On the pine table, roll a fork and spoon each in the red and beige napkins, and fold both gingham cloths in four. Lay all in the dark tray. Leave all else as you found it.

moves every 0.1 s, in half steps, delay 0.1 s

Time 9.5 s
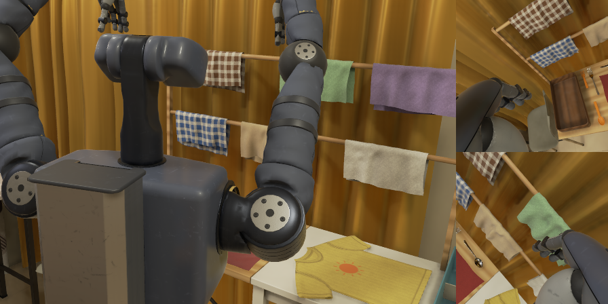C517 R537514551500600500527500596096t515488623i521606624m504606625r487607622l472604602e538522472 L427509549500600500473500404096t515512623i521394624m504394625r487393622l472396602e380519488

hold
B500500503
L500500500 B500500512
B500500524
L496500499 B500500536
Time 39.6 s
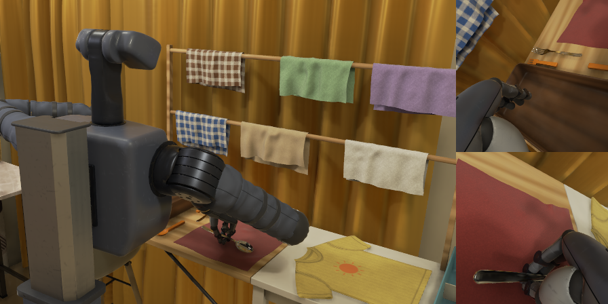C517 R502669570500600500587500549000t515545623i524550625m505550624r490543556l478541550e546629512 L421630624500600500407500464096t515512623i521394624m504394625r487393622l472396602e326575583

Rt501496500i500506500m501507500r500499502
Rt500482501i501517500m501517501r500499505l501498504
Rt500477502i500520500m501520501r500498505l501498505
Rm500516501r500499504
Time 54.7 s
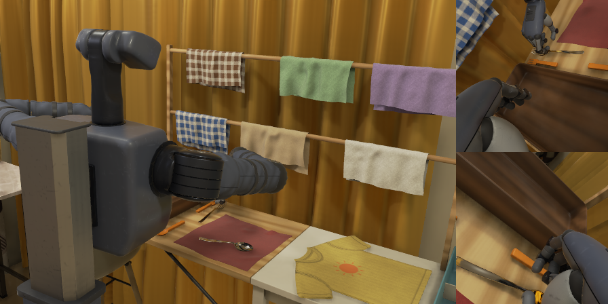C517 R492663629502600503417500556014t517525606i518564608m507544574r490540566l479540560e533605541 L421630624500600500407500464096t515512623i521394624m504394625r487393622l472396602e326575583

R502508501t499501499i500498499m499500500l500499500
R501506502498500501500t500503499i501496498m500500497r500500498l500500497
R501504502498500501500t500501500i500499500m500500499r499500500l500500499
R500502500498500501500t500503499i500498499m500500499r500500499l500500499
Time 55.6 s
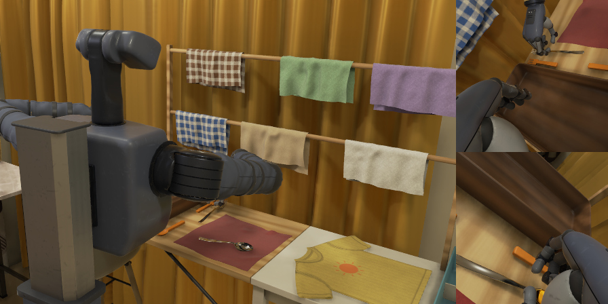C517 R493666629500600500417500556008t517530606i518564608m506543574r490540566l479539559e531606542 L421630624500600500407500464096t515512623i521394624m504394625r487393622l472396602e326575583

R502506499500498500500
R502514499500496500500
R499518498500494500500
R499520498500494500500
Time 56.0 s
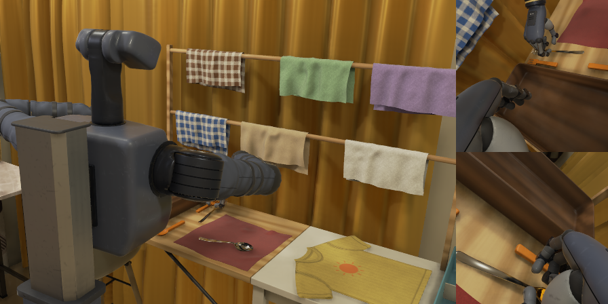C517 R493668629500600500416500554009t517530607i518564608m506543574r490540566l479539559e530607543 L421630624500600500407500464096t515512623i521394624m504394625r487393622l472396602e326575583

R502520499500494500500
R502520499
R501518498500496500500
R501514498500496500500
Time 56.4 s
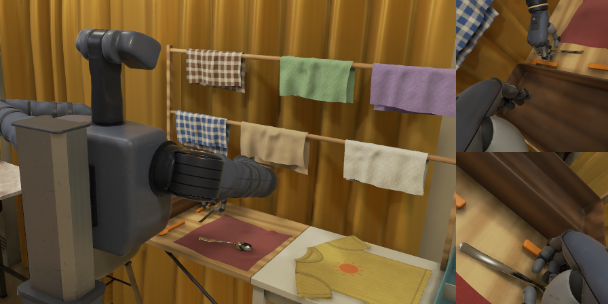C517 R493672629500600500414500551009t517530607i518564608m506543574r490540566l479539559e528609543 L421630624500600500407500464096t515512623i521394624m504394625r487393622l472396602e326575583

R500508500500496500500
R500504500e498494501
hold
hold
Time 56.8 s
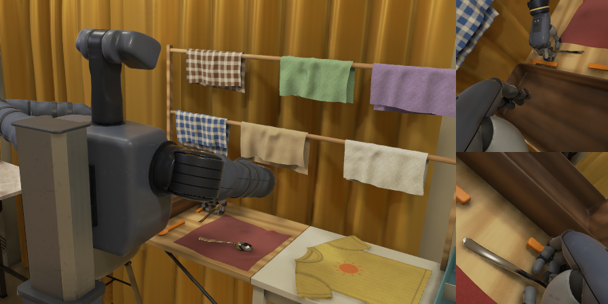C517 R493674629500600500413500549009t517530607i518564608m506543574r490540566l479539559e526610544 L420630624500600500407500464096t515512623i521394624m504394625r487393622l472396602e326575583

hold
Rt501505500i501495500
hold
hold
Rt500502500i500495500
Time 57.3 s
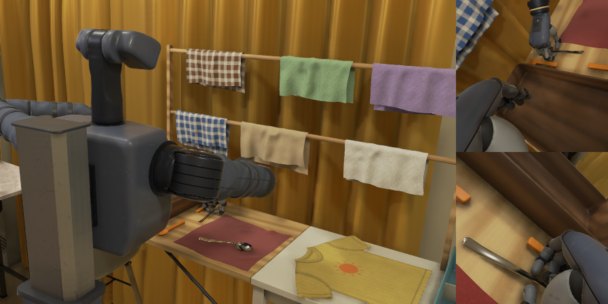C517 R493674629500600500413500549004t518533607i518561608m506543574r490540566l479539559e527610544 L421630624500600500407500464096t515512623i521394624m504394625r487393622l472396602e326575583

Ri500495500
Rt499501500i500495500
Rt500502500i501495500
Rt500499499i500499499
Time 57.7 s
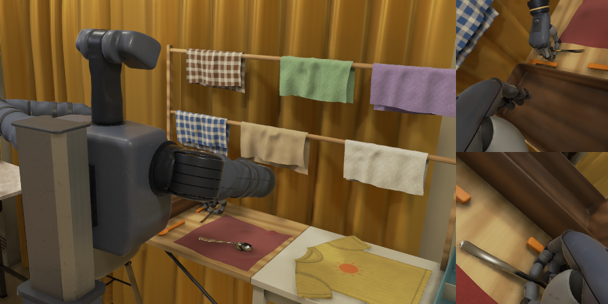C517 R493674629500600500413500549000t518535607i519556608m506543574r490540566l479539559e527610544 L421630624500600500407500464096t515512623i521394624m504394625r487393622l472396602e326575583

Rt501501498i501498498m500500499r500500499l500500499
Rt501503497i501497497m500500497r500500497l500500497
hold
Ri500497499m500500497r500500497
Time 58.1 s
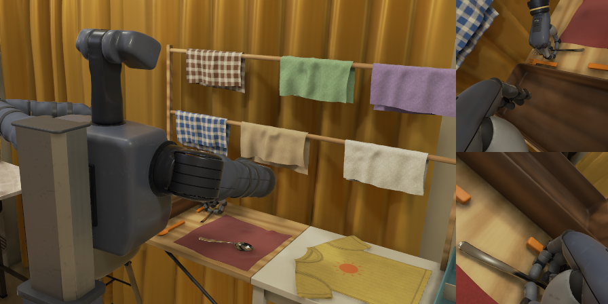C517 R493674629500600500413500549000t518535606i519554607m506543573r490540565l479539558e527610544 L421630624500600500407500464096t515512623i521394624m504394625r487393622l472396602e326575583

Rt500503499m500500497r500500497l501501498
Rm500500497l501501498
Ri501497499m500500497r500500497l501501498
Rm500500497l500500498
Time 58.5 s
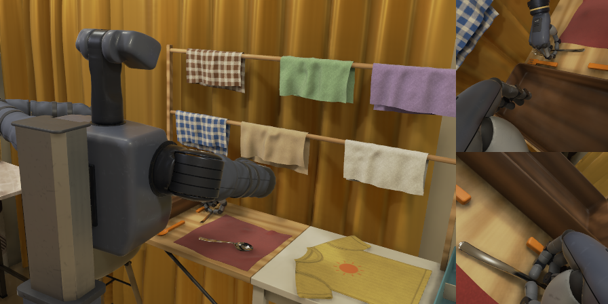C517 R493674629500600500413500549000t518536605i519554608m506543569r490540561l479540555e527610544 L421630624500600500407500464096t515512623i521394624m504394625r487393622l472396602e326575583

hold
Rt500504499i500496498m500500497r500501498l500501498
R500496500
R500492500
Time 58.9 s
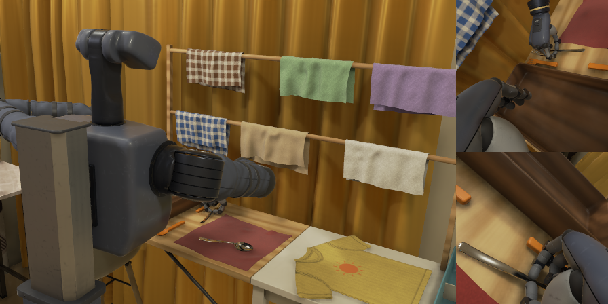C517 R493674629500600500413500549000t518536606i519554608m507543566r490541558l479541553e527610544 L421630624500600500407500464096t515512623i521394624m504394625r487393622l472396602e326575583

R500488500m500501499r500501499
R502486499
R499482498
R499480498r499501500
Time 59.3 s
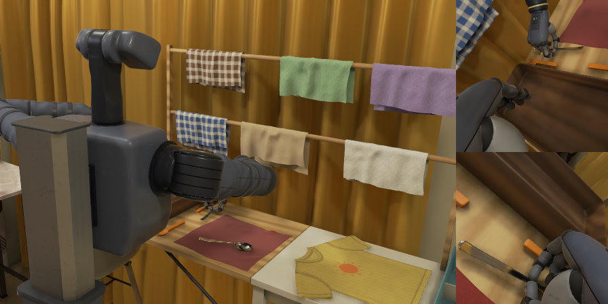C517 R493671629500600500413500549000t518536606i519553608m507544564r490542557l479541552e527609544 L421630624500600500407500464096t515512623i521394624m504394625r487393622l472396602e326575583

R500480500
R500482500
R499482498
R499482498
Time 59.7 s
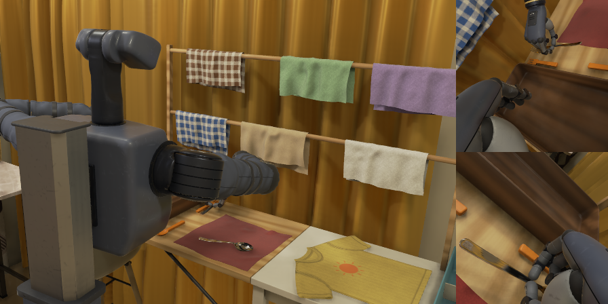C517 R493667629500600500413500549000t518536606i519553608m507544564r490542558l479541552e529607544 L421630624500600500407500464096t515512623i521394624m504394625r487393622l472396602e326575583

R500484500
R500486500
R499490498
hold
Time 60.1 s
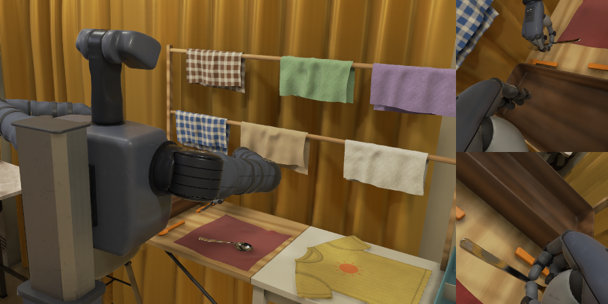C517 R493664629500600500413500549000t518536606i519553607m507544564r490542558l479541552e530605543 L421630624500600500407500464096t515512623i521394624m504394625r487393622l472396602e326575583

hold
hold
R499498498500502500500
R501496496500504500500
R504492493500508500500
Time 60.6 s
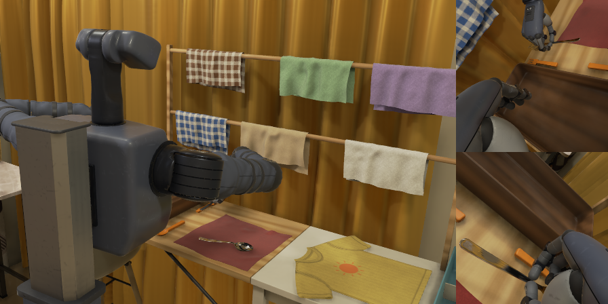C517 R493663628500600500413500550000t518536606i519553607m507544564r490542558l479541552e531605543 L421631624500600500407500464096t515512623i521394624m504394625r487393622l472396602e326575583

R505490488500512500500
R504488484500514500500
R504488480500516500500
R506486477500520500500e538482474
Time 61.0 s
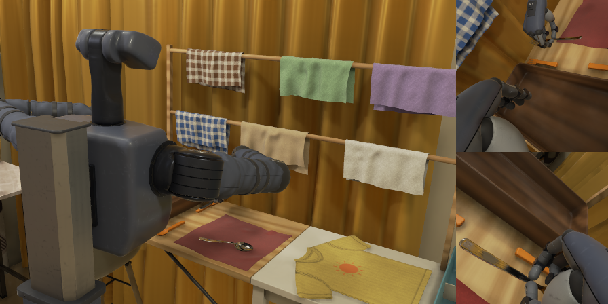C517 R494661625500600500418500557000t518536606i519553607m507544564r490542558l479541552e536604540 L421630624500600500407500464096t515512623i521394624m504394625r487393622l472396602e326575583

R507484475500522500500e539478471
R506484473501524502500e539478469
R506484471501524502500e535480471
R506484471500524500500
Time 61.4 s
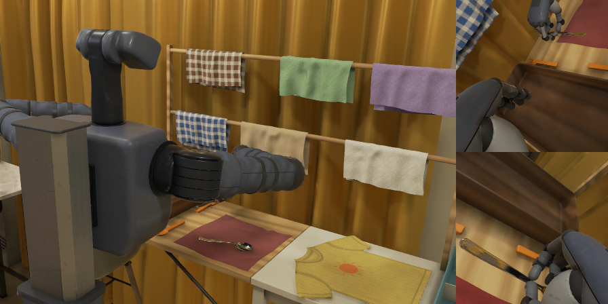C517 R495658620500600500430500571000t518536606i519553607m507544564r490542558l479541552e544600533 L421631624500600500407500464096t515512623i521394624m504394625r487393622l472396602e326575583

R506486471500526500500
R505488469500526500500
R505490469498524501500
R506492471500524500500
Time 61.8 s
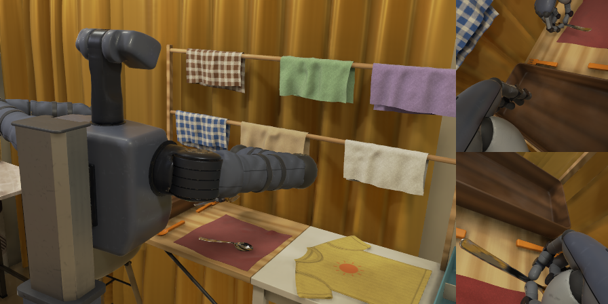C517 R497655613500600500444500583000t518536606i519553607m507544564r490542558l479541552e551596527 L421630624500600500407500464096t515512623i521394624m504394625r487393622l472396602e326575583

R506496473500524500500
R506498471498524501500
R506500471498524501500
R505502467500524500500
